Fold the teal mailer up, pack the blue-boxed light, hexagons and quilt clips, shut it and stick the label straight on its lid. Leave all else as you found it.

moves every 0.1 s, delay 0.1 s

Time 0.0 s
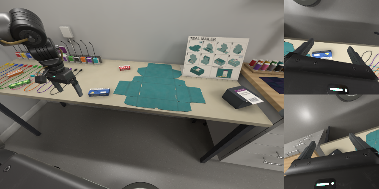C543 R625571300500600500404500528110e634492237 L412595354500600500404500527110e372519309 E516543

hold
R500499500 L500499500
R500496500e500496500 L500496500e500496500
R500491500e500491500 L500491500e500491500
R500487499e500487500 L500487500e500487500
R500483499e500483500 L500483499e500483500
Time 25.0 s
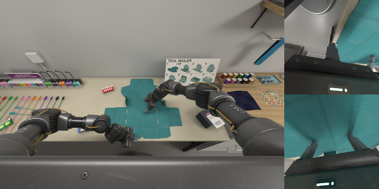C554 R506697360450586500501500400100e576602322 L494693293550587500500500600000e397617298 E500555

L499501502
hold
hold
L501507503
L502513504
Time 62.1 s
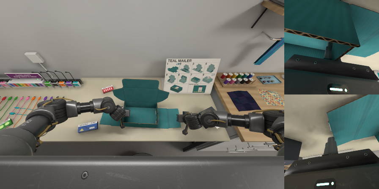C554 R574691335503587550400501505000e633602287 L468696344502591542400500504002e404612307 E500555

R479477502500494511500
R477482502500492515500
R475488502499490517500
R475499502499490519500
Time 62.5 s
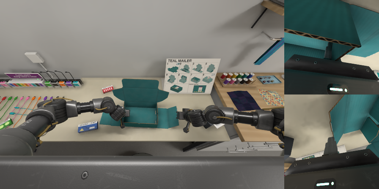C554 R568683336487586550401486497000e637597288 L468696344502590543400500504002e404612307 E500555

R476510502498490519500
R483518502499491516500 L502501500
R487521502499493512500
R489526500499495508500
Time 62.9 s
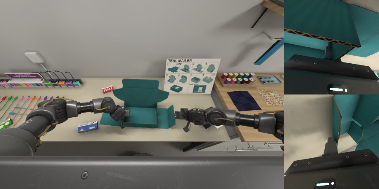C555 R560687337461581544408464485000e639598284 L468696344502590543400500504002e404612306 E500555

R491524501499497506515e489513503
R493506501499497507500
R493486503498496509534
R490477503498494511500
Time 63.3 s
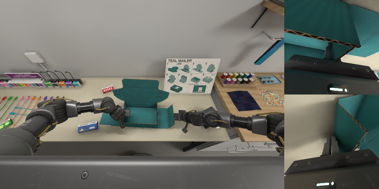C555 R557693337451577541413454482011e636602284 L468696344502590543400500504002e404612306 E500555

R486477504498494511535
R479480504498495510500
R472482505498496508515
R468486504497498505500
